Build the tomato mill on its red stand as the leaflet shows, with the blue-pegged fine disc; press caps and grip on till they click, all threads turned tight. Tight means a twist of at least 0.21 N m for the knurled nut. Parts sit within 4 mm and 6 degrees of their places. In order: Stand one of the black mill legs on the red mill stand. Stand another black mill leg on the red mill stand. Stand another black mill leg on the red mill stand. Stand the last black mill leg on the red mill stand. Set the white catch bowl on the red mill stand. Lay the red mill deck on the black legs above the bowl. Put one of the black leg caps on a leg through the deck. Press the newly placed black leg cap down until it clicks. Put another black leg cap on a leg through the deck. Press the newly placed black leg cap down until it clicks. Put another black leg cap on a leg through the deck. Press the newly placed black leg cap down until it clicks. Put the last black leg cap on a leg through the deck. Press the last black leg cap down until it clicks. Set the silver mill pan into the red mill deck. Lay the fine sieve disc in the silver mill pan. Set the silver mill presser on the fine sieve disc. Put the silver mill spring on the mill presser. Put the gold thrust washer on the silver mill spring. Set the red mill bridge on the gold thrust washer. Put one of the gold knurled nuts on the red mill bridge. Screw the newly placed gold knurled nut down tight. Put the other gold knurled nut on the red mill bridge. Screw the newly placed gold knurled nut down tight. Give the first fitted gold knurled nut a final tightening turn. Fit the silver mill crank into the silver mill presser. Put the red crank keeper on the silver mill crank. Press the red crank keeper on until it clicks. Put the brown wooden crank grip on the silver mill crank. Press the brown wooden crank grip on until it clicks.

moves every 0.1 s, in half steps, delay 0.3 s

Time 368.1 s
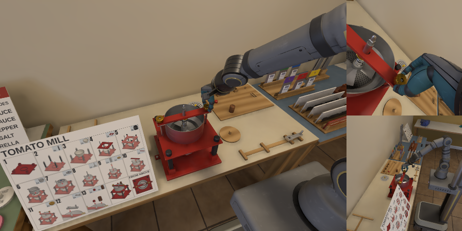C543 R527600366500600498480501598014t512519604i513554606m506537554e581511293

R502498501501634498500
R501498498501600496500
R501498498501558496500
hold
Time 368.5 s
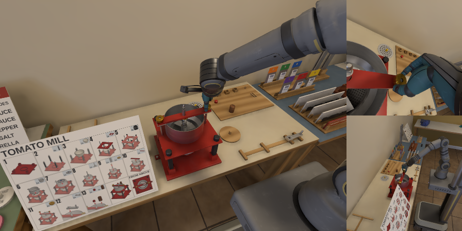C543 R528600367498600499547501588014t512519604i513554606m506537553e572515300

Rt503512498m500501500
hold
hold
Rt501506499i500493498
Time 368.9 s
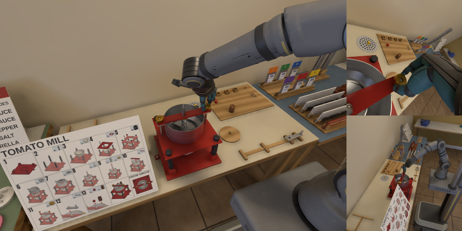C543 R528600366500600500567500574014t512519604i513554606m506537553e568517303

R500496500t499500500i500499500m500499500
Rt499499500i500501500
Rt500498500i501501500
Rt500497500i500501500
Rt500497500i500501500
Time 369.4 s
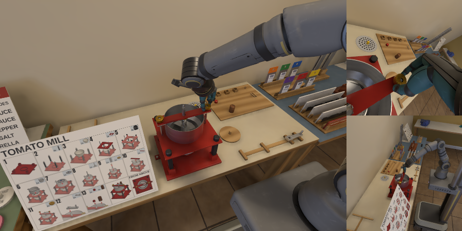C543 R528600366500600500567500574016t512518605i512556606m506538553e568517303

Rt500492500i500510499m500500503
Rt500492500i500513498m500499506
Rt500495500i500510499m500499507
Rt501499500i500503500m499500505
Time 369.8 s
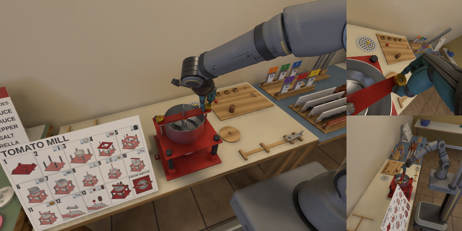C543 R527600366500600500567500574020t512516605i513558606m506537553e568517303

R503500503m499500504
hold
Rt500501500i500499500m500500502
hold
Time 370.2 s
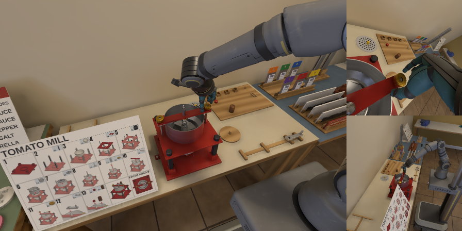C543 R527600366500600500567500574030t512510605i513569605m505536560e568517303

hold
R504488501
R504476501
R504466501
R504464501
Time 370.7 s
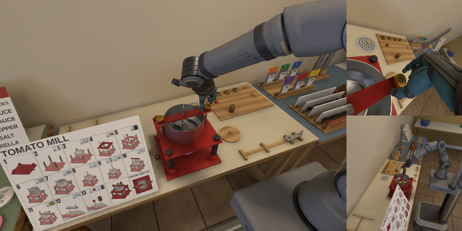C543 R528600366500600500567500574029t513511605i513568605m505536562e568517303

R504474501
hold
R502494501
hold
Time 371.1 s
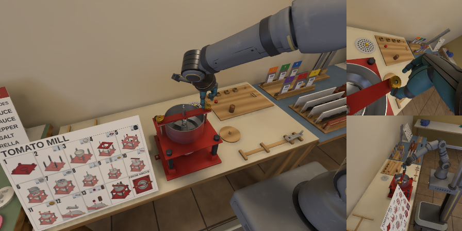C543 R528595366500600500567500574029t513511605i513568605m505536562e570516302

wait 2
Rt500499500i500501500
Rt500495501i501506501m500501510
Rt500487501i503514501m499508527
Rt500482499i504517499m498532540
Rt500484498i504514498m499550532
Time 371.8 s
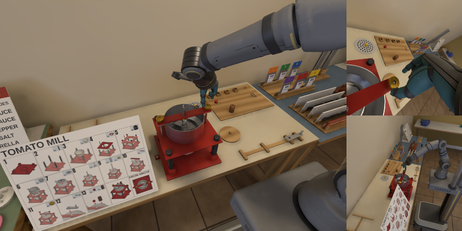C543 R528594366500600500567500574029t513511605i513568606m505536563e570516301

Rm499545516
Rm500523502
Rm500510499
hold
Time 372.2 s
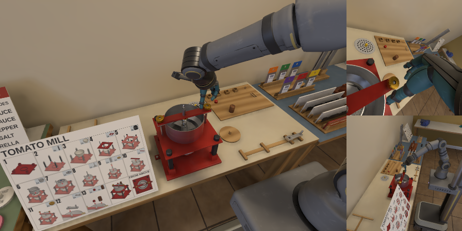C543 R528594366500600500567500574074t513492604i517585606m503572606e570516301

R501500503500488500500t500508501i500496501m500496500
R499500502499452502500t500513501i500490501m500489500
R499500502499412502500t500515501i500489500m500488500
R500498500500382500500t500512500m500488500
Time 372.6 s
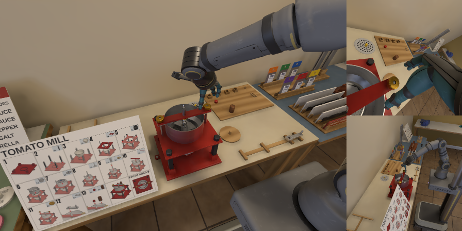C543 R528594366500600500567500574081t513490603i518588605m503589605e570516301

R502498501500370500500t500512500i500493499m500488500
R500498500500376500500t500506500i500490500m500490500
R500498500500388500500t500505500i500495500m500495500
R500498500501400503500i500495500m500497500
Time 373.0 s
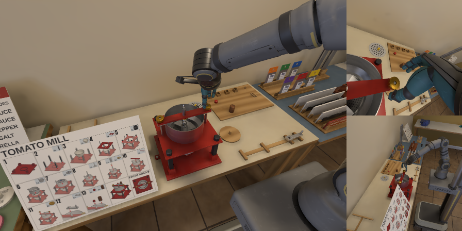C543 R528594367500600500528501596056t513506605i517575605m503574605e578512294

R499498502501412503500t500503500i500499500
R501498504503420503500t501511498i500493499m500496499
R502498505504426501500t500501500i500498500m500499500
R501498504502422501500t500498500
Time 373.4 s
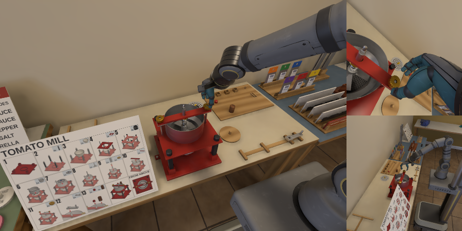C543 R528594366501600498468502595042t513512605i517568605m503567605e583510289

R499498504502414501500
R497496503501406503500m500501500
R495496502501392503500
R497496501501380504500
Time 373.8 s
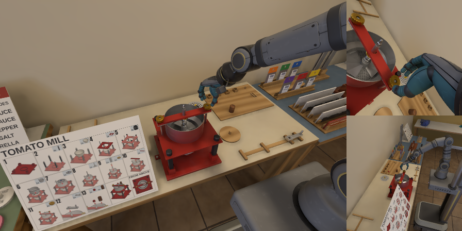C543 R528594366501600499432501574038t513515604i517565605m503565605e583511291

R498498499501368503500
R500498500499366502500
R502500501499396502500
R504500501499436502500
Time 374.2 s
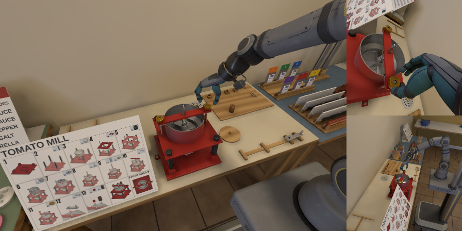C543 R527594366501600500403501524040t513513604i517565605m503566605e583513301

hold
hold
hold
hold
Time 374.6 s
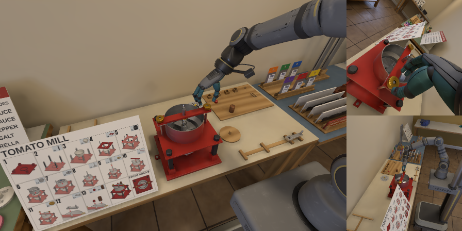C543 R527594366500600500404500471040t513513604i517565605m503566605e583518311

R500514500499500497500t500501500i500499500m500499500
R500526500
R500534500
R500532500
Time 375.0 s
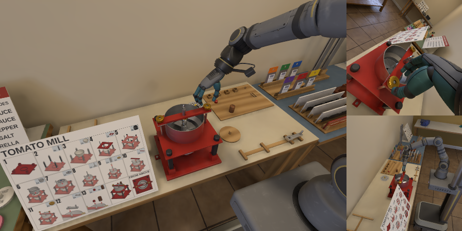C543 R527594366500600500405500469040t513513604i517565605m503566605e583518312

R500522500
R500514500
hold
R502504501
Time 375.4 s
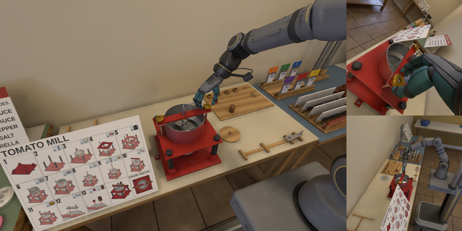C543 R527599366500600500405500469038t513514604i517564605m503565605e582519314

hold
hold
hold
Rt500502500i500497500m500497500
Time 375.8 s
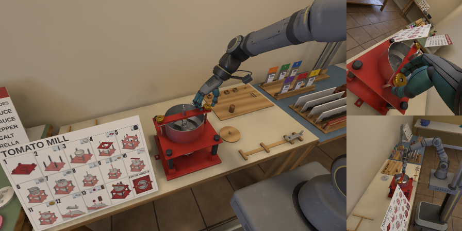C543 R527600366500600500405500469038t513514604i517564605m503565605e582519314

R500502500t500508500i500491500m500492500
Rt500512500i500488500m500488500
Rt500511500i500489500m500488500
Rt500499500i500496500m500495500
R502500501500504500500t500506498i500495498m500499499
R501500503500518500500t501518495i500488496m500496498
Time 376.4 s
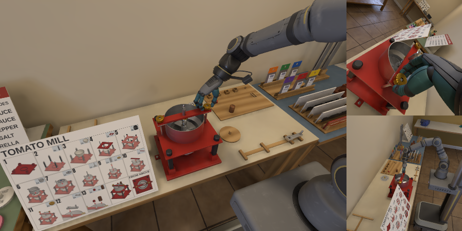C543 R527601366500600500405500469024t513520605i517556606m503556605e582519314

R501500503500534500500t503529489i499483493m501493496
R501500503500548500500t503531488i499480492m501491496
R502498501500552500500i499479492
R502498501500540500500
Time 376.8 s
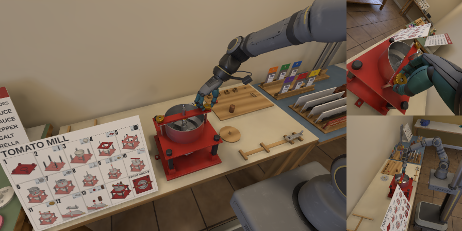C543 R527601366501600500404500473021t513521604i518555606m503554605e582518313

Rt505526490i499481493m500492497
Rt506521493i498485495m500494498
hold
hold
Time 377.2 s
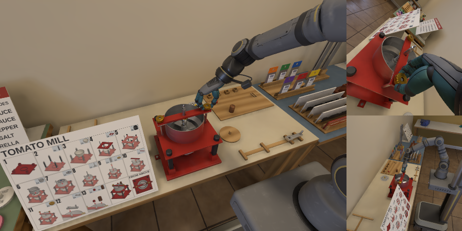C543 R527601366500600500400500498019t510522604i519554605m504554605e583516308

hold
hold
hold
R498498499
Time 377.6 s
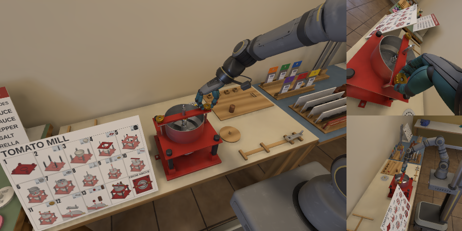C543 R527601366500600500400500500020t511522604i518555606m503554605e583516308

hold
Rt506521493
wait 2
R500498500500508500500
R500498500500524500500t505525491i499482493
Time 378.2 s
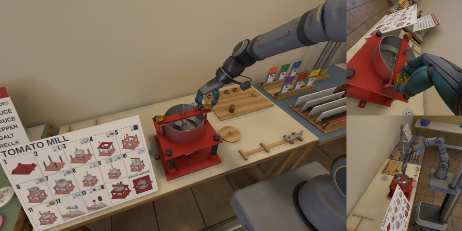C543 R527601366500600500400500500020t513521604i518555606m503553605e583516308

R500498500500538500500t505526491m500493497
R500498500500546500500
R502498501500550500500t505529489i499480492
R501500503500550500500t505530488i500479492m501492497
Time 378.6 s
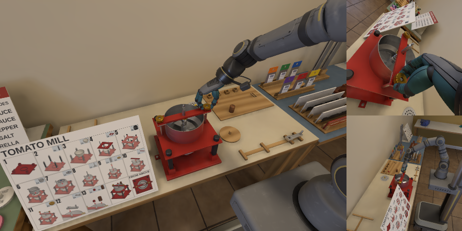C543 R527601366500600500400500509020t513521604i517555606m503553605e583515306

R501498503501552498500
R500498500501552498500
R500498500501552498500
R500498500500550500500
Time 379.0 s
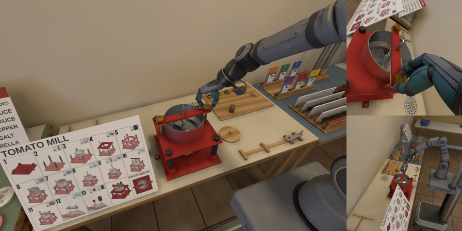C543 R527601366501600499406501535019t513521604i521554606m503552605e583513300

R500498500500550500500t508530488i494480491
R502498501500550500500
R500498500502552501500t511530488
R500498500502552501500
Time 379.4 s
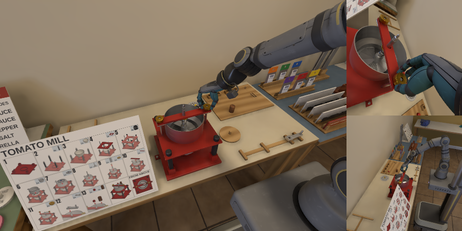C543 R527601366501600499420501560018t509522604i524552605m504552605e582512296

R500498500502552501500t513530488i491480491
R499498502500550500500
R499498502500550500500
R499498502500550500500t514530488i492479490
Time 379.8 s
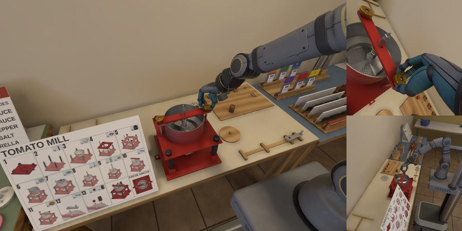C543 R528601366501600499439501579017t509522604i525551605m504552605e581511292

R501498503503552499500
R501498504503552499500
R501498504503552499500t513531487i499480491m500494497
R501498504503552499500t510531487i501480492
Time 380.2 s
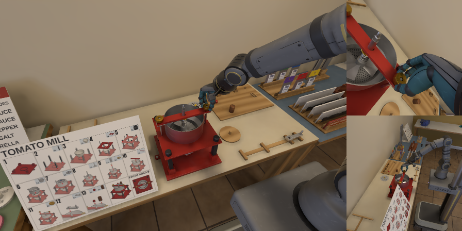C543 R527601366500600499462501593019t512521604i518554605m504552605e580511291

R499498502501554498500
R499498502501554498500
R501498503500548500500
R501498503502538501500
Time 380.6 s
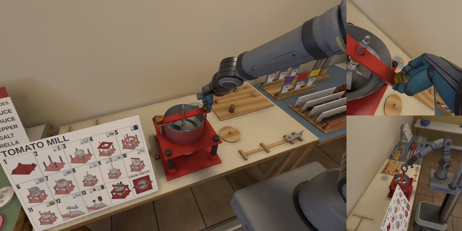C543 R528601366501600499489501599019t514521605i517554606m503551604e577511291

R501498503502528501500
R501498503501522498500
R501500503500494500500
hold
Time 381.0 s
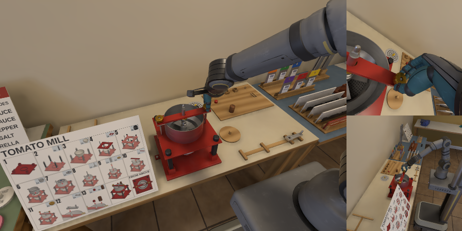C543 R528601366500600499510501599019t511522604i518554606m503552605e574512293

Ri499479491
hold
Rt513531487i498478491
hold
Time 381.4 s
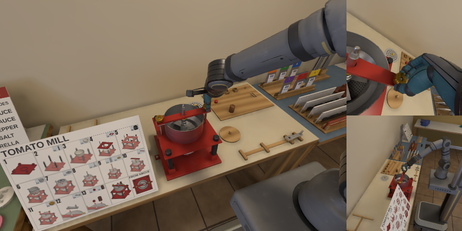C543 R528601366500600499508501600019t512522604i518554606m503552604e575512292

R500500500498504499500
R500500500498514499500i502479492m501495498
R500500500500524500500
R499500502500532500500
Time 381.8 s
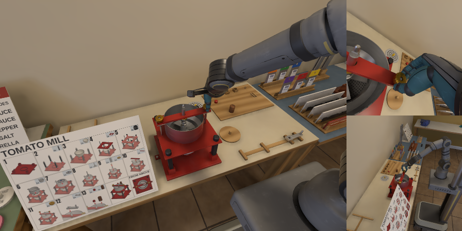C543 R528601366500600499507501600019t513521604i514555606m503551604e575512292

R499500502500534500500t510530487i497476490
R497500501500526500500
hold
hold
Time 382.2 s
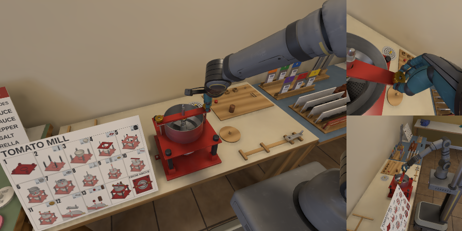C543 R528601366500600499521501598018t513522604i521555606m504551604e573513293

Rt514530487i498477490
hold
Ri496475489
Rt511529487i490475487m500499500
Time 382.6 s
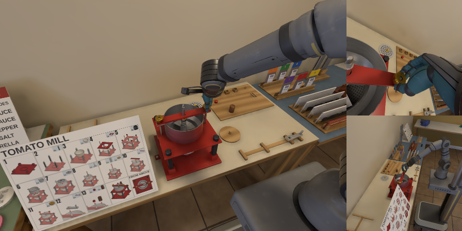C543 R528601366500600499526501596018t512523604i521555606m504552604e572513294

R495500502t507518494i491479491
R499498504t502503499i504494498
Rt501499500i508498500m500501500
R497498501t501499500i505500500m500502500
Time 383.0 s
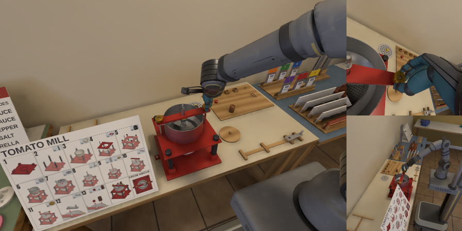C543 R528601366500600499527501596017t513522604i520555606m504548603e572513294

Rt502499500i503501500m500503500
Rt502498500i502502499m500504500
Rt501494500i499508499m500510501
Rt500491500i495510500m500515502
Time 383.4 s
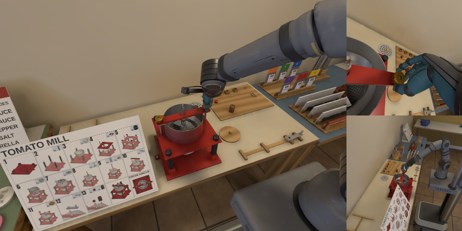C543 R528600366500600499527501596020t513520605i528555606m504550603e572513294

Rt499495500i493508500m501516501
Rt499498500i493503500m500508501
Rt499501500m500501500
Ri496500500
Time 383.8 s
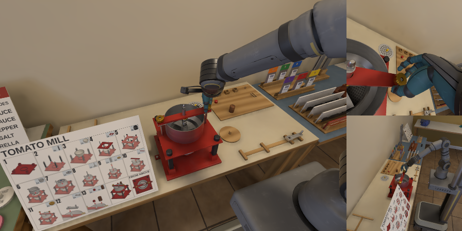C543 R528600366500600499527501596039t514513605i524564605m504564605e572513294

hold
hold
hold
hold
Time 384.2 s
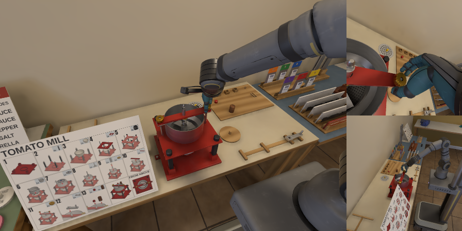C543 R528600366500600499527501596039t513514605i518565605m504565605e572513294

R503500503
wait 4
R499500502500486500500
R499498502500474500500
R499498504502462501500
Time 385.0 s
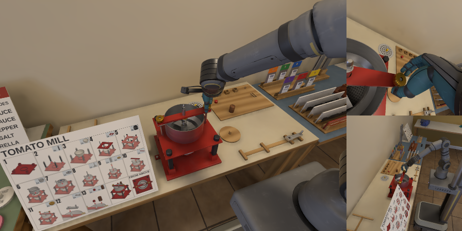C543 R528600366500600499527501596039t513514605i518565605m504565605e572513294

R499498504502456501500
R499500504502442501500
R499498502500434500500
R501498503500446500500
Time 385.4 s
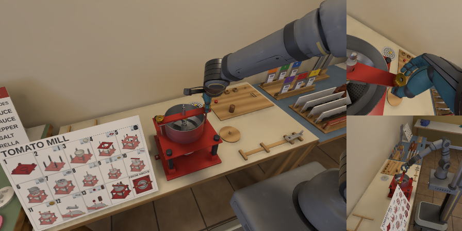C543 R528600367500600500511500599039t513514605i518565605m504565605e574512293

hold
R501498503502486501500
hold
hold
